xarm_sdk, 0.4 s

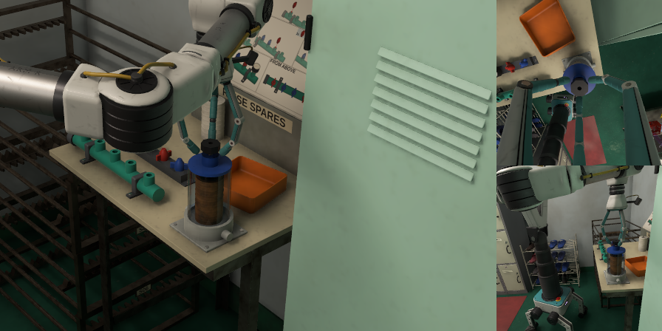R 568 -158 197, 0 0 -100, -45 -90 0, 44, tips 0 -29 199, 25 14 199, -25 14 199. Base. Camera 63 -1421 951, 36 78 -50, 92 -40 5
arm.set_servo_cartesian([567.9, -157.7, 196.9, 180.0, -0.1, -26.5])
arm.set_gripper_position(214)
arm.move_thumb(0.0, -28.6, 198.8)
arm.move_index(24.5, 13.9, 199.3)
arm.move_middle(-24.7, 14.1, 199.2)
base.move(0.0, 0.0, 0.0)

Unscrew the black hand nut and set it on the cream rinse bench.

arm.set_servo_cartesian([567.7, -157.8, 197.2, 180.0, 0.0, -84.9])
arm.set_gripper_position(211)
arm.move_thumb(0.0, -28.0, 198.8)
arm.move_index(24.0, 13.6, 199.2)
arm.move_middle(-24.6, 14.0, 199.1)
base.move(-0.1, 0.1, 0.0)
